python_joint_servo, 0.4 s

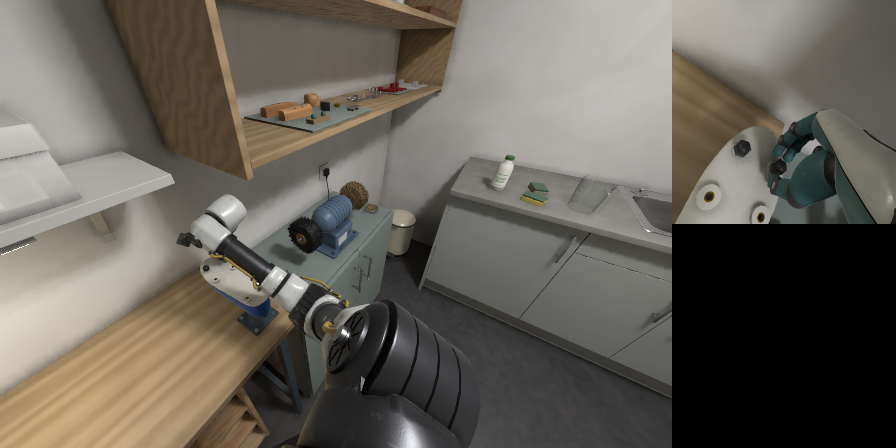R joints 30 30 93 20 -86 13, 553 -431 1024, 0 -1 -100, 97 -26 0, 22, tips 15 28 124, 24 65 125, 7 66 125, -10 40 66, -22 40 59. Torso joints 417. Base. Camera 28 -85 1535, 31 -74 -60, -92 -39 1
arm.servo_j([0.522, 0.515, 1.616, 0.347, -1.499, 0.234])
arm.gripper.move(0.022)
arm.move_thumb(0.015, 0.028, 0.124)
arm.move_index(0.024, 0.065, 0.125)
arm.move_middle(0.007, 0.066, 0.125)
arm.move_ring(-0.010, 0.040, 0.066)
arm.move_little(-0.022, 0.040, 0.059)
torso.move(0.417)
base.move(0.000, 0.000, 0.000)

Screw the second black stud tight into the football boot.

arm.servo_j([0.664, 0.662, 1.373, 0.994, -1.551, -0.614])
arm.move_little(-0.022, 0.040, 0.058)
